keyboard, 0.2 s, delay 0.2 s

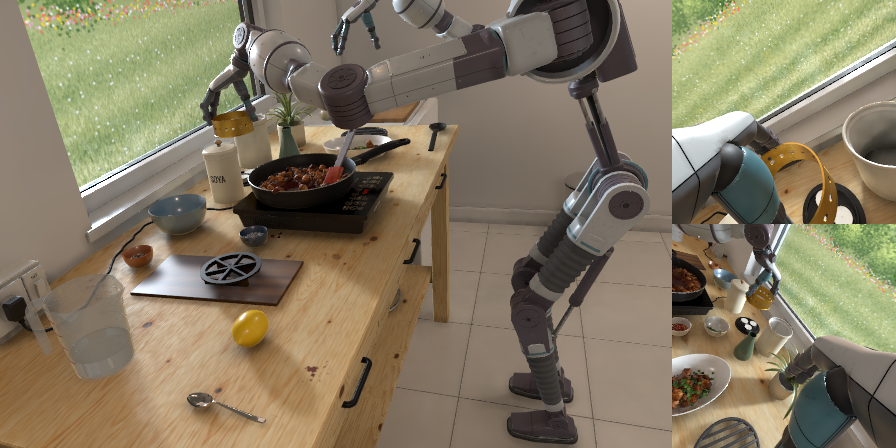R 55 247 1961, 1 100 0, -96 1 -29, 119, tips 21 -14 152, 30 130 154, 6 130 155. L -358 371 1615, 1 100 -1, 98 -1 -21, 119, tips 21 11 153, 30 -133 152, 6 -128 155. Base. Camera 1461, -4 43 90, 100 10 0

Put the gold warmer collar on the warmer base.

L> d1 f36 w2 x12
